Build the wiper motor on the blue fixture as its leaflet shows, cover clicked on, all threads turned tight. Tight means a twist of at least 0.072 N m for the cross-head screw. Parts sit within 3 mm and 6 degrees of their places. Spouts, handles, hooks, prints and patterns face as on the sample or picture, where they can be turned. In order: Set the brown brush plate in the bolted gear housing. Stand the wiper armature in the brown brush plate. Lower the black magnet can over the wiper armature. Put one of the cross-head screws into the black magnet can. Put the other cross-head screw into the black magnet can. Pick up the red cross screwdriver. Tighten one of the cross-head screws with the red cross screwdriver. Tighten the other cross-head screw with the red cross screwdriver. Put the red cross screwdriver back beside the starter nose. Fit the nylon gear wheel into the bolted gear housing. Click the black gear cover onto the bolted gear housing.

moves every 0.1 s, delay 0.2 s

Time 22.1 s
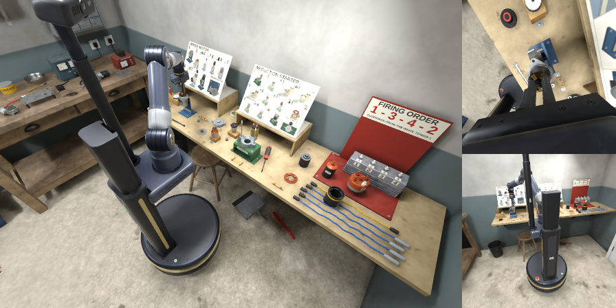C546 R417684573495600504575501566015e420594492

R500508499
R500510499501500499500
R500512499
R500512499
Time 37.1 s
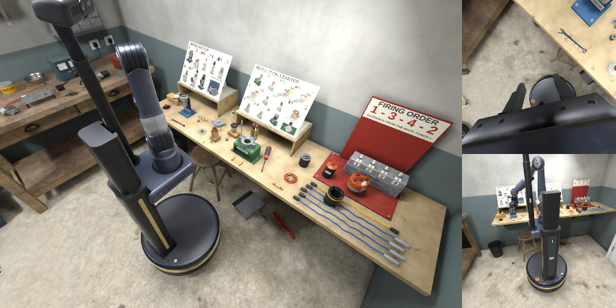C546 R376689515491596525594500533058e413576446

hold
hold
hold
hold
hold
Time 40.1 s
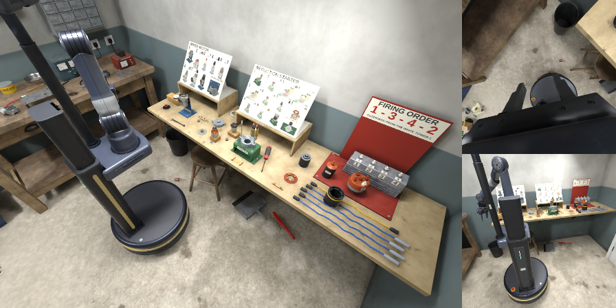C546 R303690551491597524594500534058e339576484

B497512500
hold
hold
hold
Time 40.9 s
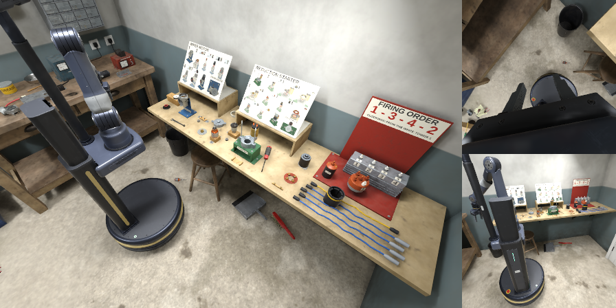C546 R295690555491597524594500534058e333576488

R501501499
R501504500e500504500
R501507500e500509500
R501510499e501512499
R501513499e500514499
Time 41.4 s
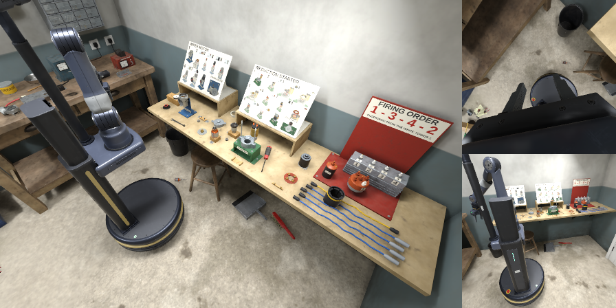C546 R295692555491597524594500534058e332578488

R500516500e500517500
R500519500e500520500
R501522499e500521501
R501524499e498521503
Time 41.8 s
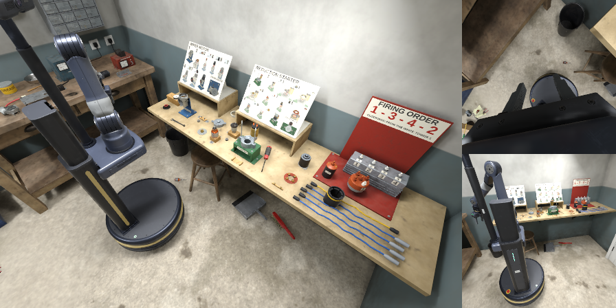C546 R295698555491597524594500534058e332585488

R501524500e498521503
R501522500e499521502
R501520499e500520500
R501519499e500520499
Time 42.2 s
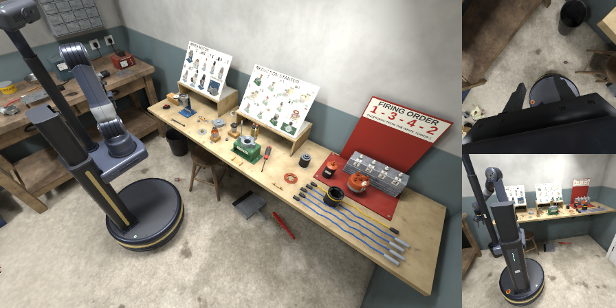C546 R295709555491597524594500534058e332595489

R500519499e500520499
R500519500e500520500
R501519500e500520500
R501520500e500520500
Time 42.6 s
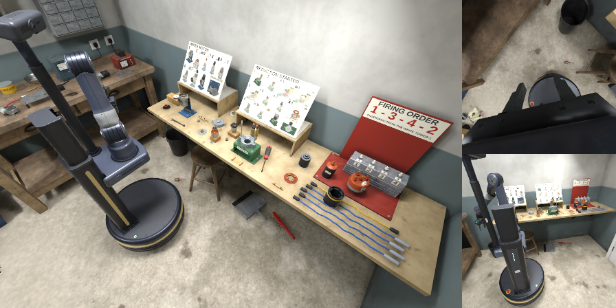C546 R295718555491597524594500534058e332603489

R501519499e500520499
R501518499e501520499
R500520499e500520500
R500520500e500520500
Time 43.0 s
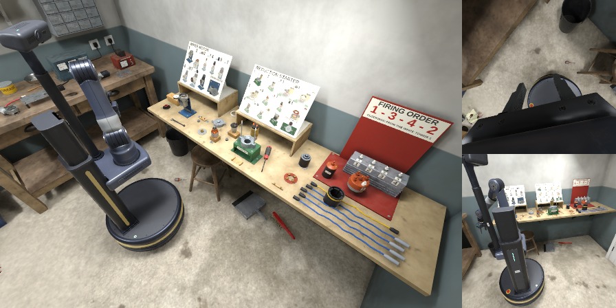C546 R295726555491597524594500534058e332610489

R501519500e500520499
R501518500e501520499
R501520499e500520500
R501520499e500520500
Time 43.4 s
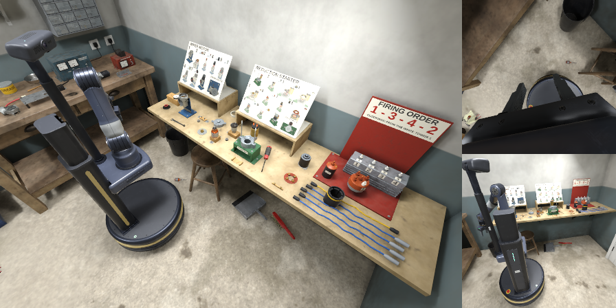C546 R295735555491597524594500534058e332619489

R500520500e500520500
R500519500e500520500
R501518499e500519499
R501519499e500519499
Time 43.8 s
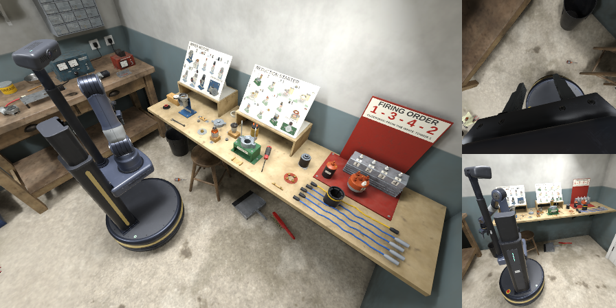C546 R295745555491597524594500534058e332630489

R501520500e500520501
R500520500e500520500
R500520500e500520500
R501519499e500521499
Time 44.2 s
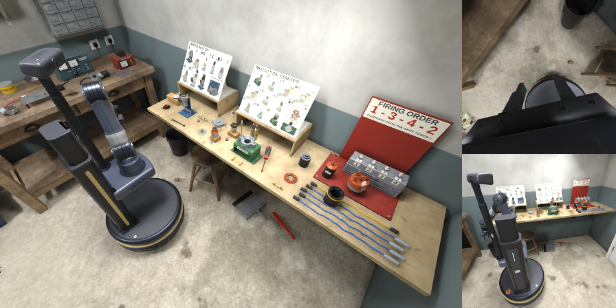C546 R296754555491597524594500534058e332639489

R501520499e500521499
R501520500e500521500
R500520500e500521500
R500521500e500521500
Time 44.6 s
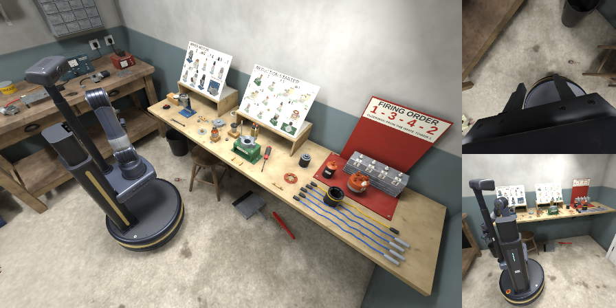C546 R295763555491597524594500534058e332648489

R501521499e500521500
R501520499e500521499
R500520500e500520500
R500520500e500520501
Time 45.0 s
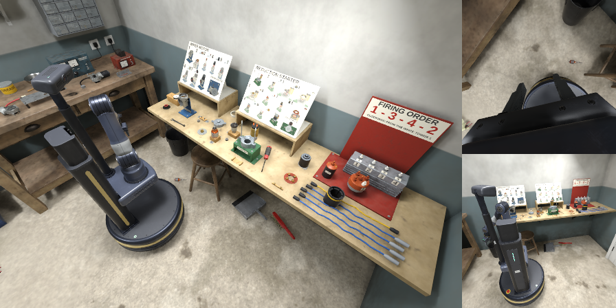C546 R296772555491597524594500534058e332658489

R501519500e500520500
R501519500e500520499
R500519499e500520499
R500517499e501520498
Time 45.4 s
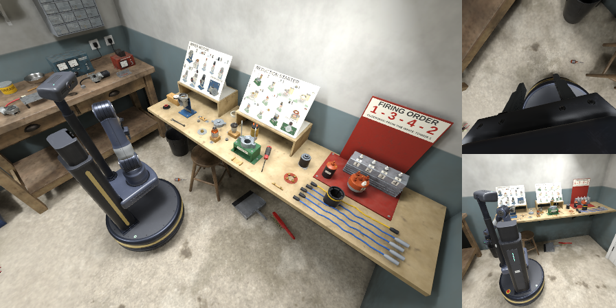C546 R296781555491597524594500534058e332667489

R501515500e502520496
R501511500e502516497
R500508500e501510499
R500505499e500505501
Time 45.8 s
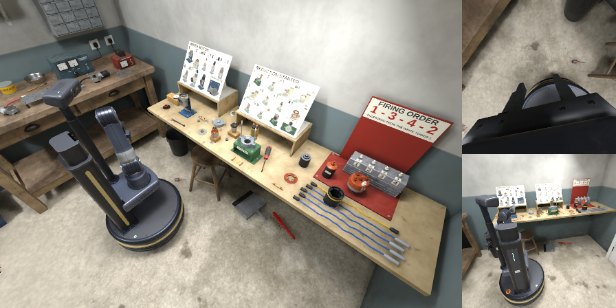C546 R295788555491597524594500534058e332673488

hold
hold
R501501500
hold
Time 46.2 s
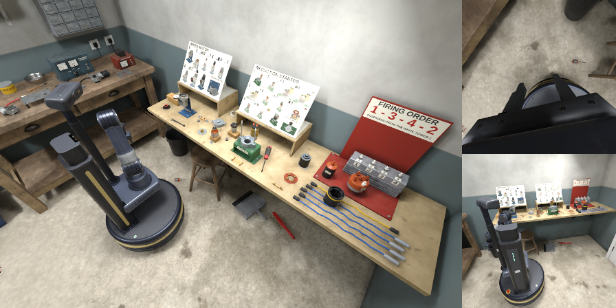C546 R295790555491597524594500534058e333676487

hold
hold
R500504500e500505500
R500511500e500512500
R500517500e500518500
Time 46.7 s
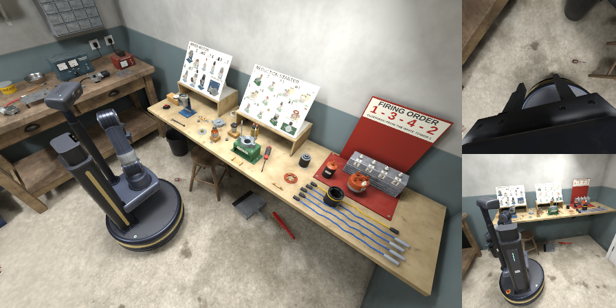C546 R295790555491597524594500534058e332677488

R501522499e499521501
R501526499e498521503
R501525500e498521503
R500520500e500520501
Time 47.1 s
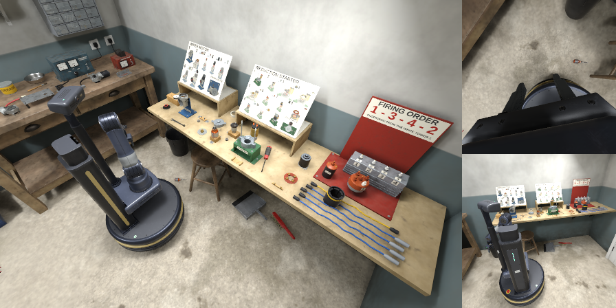C546 R296799555491597524594500534058e332685489

R500519500e500520500
R500519500e500520500
R500520500e500520500
R500519500e501520499
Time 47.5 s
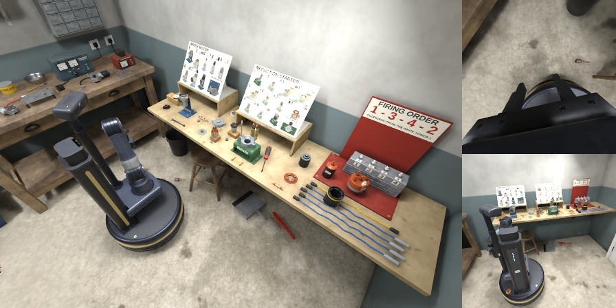C546 R295809555491597524594500534058e332694489

R501519500e501521499
R501520499e501521499
R500518499e501521498
R500512500e503518495
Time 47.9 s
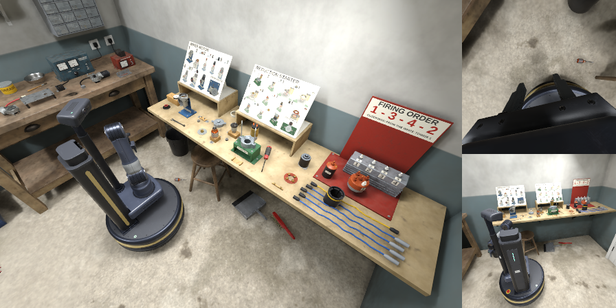C546 R296818555491597524594500534058e332703489

hold
hold
hold
hold
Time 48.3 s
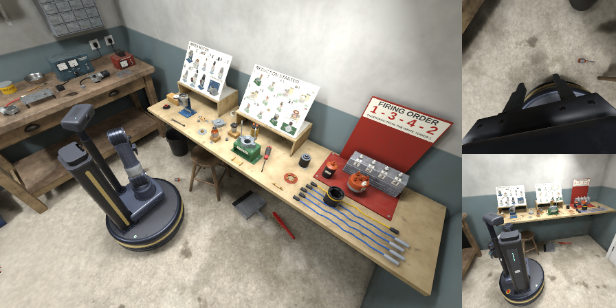C546 R295822555491597524594500534058e333708487

hold
R503505500499499498500
R506512502497497496500
R510521505495494492500
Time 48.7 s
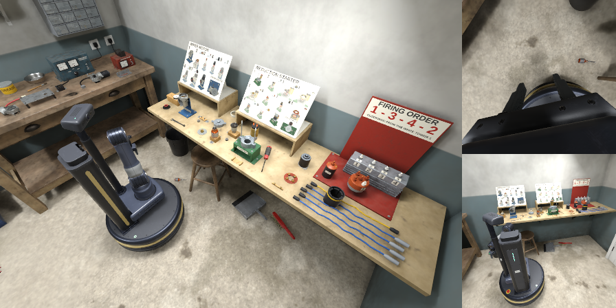C546 R296822555491597524594500534058e332708488

R515530506492492489500
R519539508490489486500
R522544509489487484500
R524546510488487483500
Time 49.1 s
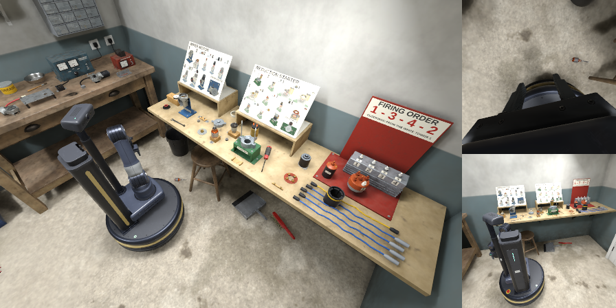C546 R301833557503599514590492544058e325712504

R524545511488487484500
R524546511488486484500
R524545510488486485500
R523544510488487485500
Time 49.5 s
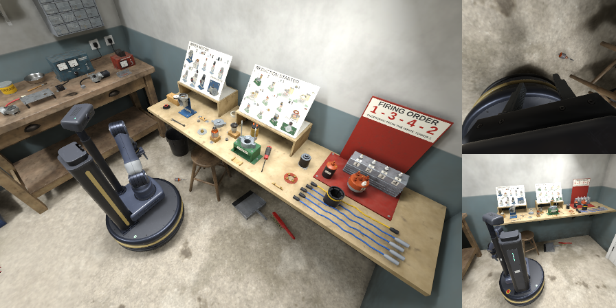C546 R311853562526597498575481564058e315726528

R524545511488487485500
R524545511488487486500
R523544511489487486500
R523545511489486486500
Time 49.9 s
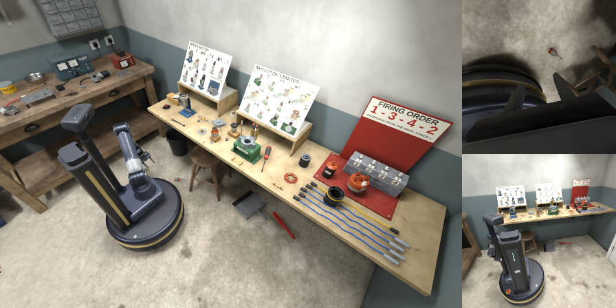C546 R322873567548587488555480581058e308747547

R524545512489486486500
R524544513490486487500
R524544513490486487500
R525545512490486487500
